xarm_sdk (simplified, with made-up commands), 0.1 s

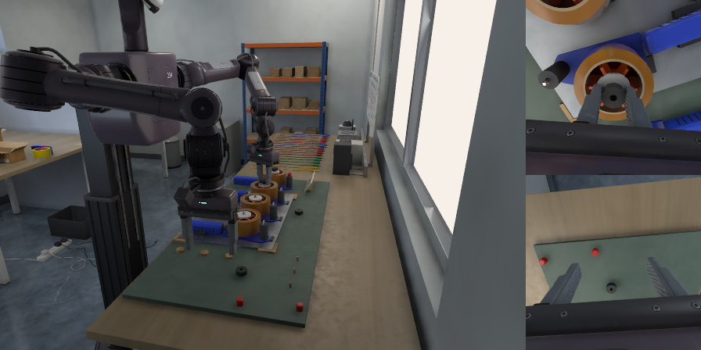R 441 -423 179, 0 0 -100, -100 0 0, 84. L 404 217 94, 0 0 -100, -90 44 0, 29. Base. Camera 698 -1017 551, -22 92 -32, 97 23 -1
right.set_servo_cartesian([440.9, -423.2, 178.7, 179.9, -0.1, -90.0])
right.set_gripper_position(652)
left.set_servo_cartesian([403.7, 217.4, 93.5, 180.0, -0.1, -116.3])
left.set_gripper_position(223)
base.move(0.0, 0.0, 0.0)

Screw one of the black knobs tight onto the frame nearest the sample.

right.set_servo_cartesian([440.6, -423.4, 178.7, 180.0, 0.0, -90.0])
left.set_servo_cartesian([403.5, 217.4, 94.1, 180.1, 0.1, -136.8])
left.set_gripper_position(339)
base.move(0.0, 0.1, 0.0)
